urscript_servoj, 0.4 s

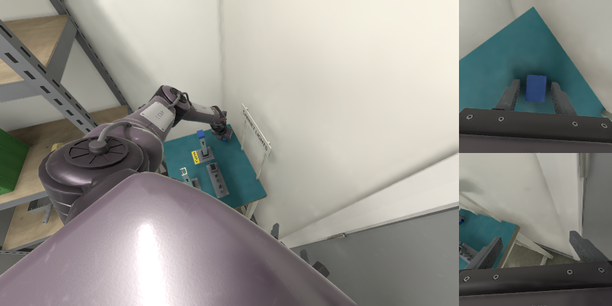R joints -2 43 -92 128 74 -34 -152, 283 -66 183, 75 20 -63, -1 -95 -32, 110. L joints 64 41 -120 44 -25 3 -52, 577 475 16, 33 12 -94, 34 -94 0, 50. Torso joints 895. Base. Head 40 56. Camera 109 47 794, 43 35 -83, 64 -77 0
servoj([-0.0398, 0.7418, -1.5989, 2.2375, 1.2930, -0.6005, -2.6519]) # right
rq_move(0) # right
servoj([1.1191, 0.7211, -2.0960, 0.7689, -0.4301, 0.0596, -0.9070]) # left
rq_move(139) # left
set_torso([0.895])
set_base([0.000, 0.000, 0.0000])
set_head([0.6896, 0.9773])

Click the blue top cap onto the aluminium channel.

servoj([1.1205, 0.7218, -2.0955, 0.7709, -0.4321, 0.0605, -0.9068]) # left
rq_move(255) # left
set_base([0.000, 0.000, -0.0002])
